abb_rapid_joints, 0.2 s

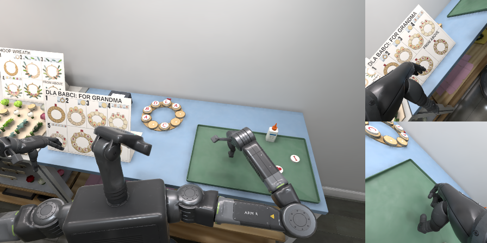R joints 96 113 -60 131 88 -69 31, 375 -443 47, 1 0 -100, 99 -15 1, 30, tips 16 16 107, 16 78 107, 6 44 74, -10 41 66, -22 39 59. L joints 103 96 -40 130 120 -84 6, 339 308 146, 3 -3 -100, -79 61 -4, 96, tips 15 12 123, 21 -106 124, 4 -106 125, -13 -107 122, -28 -104 102. Torso joints 107. Base. Camera -246 -168 880, 70 -7 -71, -11 -99 -1
T_ROB_R: MoveAbsJ [95.7,112.6,-60.1,131.1,87.6,-69.2,31.4], vmax, fine, tool0;
T_ROB_R: g_MoveTo 30.1;
T_ROB_R: Set_thumb [16.2,15.7,107.0];
T_ROB_R: Set_index [16.0,77.9,107.1];
T_ROB_R: Set_middle [6.2,43.7,74.1];
T_ROB_R: Set_ring [-10.0,40.6,66.0];
T_ROB_R: Set_little [-21.7,39.3,59.2];
T_ROB_L: MoveAbsJ [103.3,96.2,-40.0,129.8,119.9,-84.2,6.1], vmax, fine, tool0;
T_ROB_L: g_MoveTo 96.0;
T_ROB_L: Set_thumb [15.1,12.0,123.1];
T_ROB_L: Set_index [21.1,-105.7,124.2];
T_ROB_L: Set_middle [4.0,-106.2,125.3];
T_ROB_L: Set_ring [-12.5,-106.9,121.5];
T_ROB_L: Set_little [-28.1,-104.4,102.2];
Set_torso [107.1];
Set_base [0.0,0.0,0.0];

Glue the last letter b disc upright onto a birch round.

T_ROB_R: MoveAbsJ [97.4,123.5,-64.9,129.1,87.3,-67.0,29.6], vmax, fine, tool0;
T_ROB_R: Set_thumb [16.1,15.5,106.9];
T_ROB_R: Set_index [15.9,77.9,107.1];
T_ROB_R: Set_middle [6.2,43.7,74.2];
T_ROB_R: Set_ring [-10.0,40.6,65.5];
T_ROB_R: Set_little [-21.5,39.4,59.2];
T_ROB_L: MoveAbsJ [103.2,96.2,-40.2,129.9,119.8,-84.0,6.0], vmax, fine, tool0;
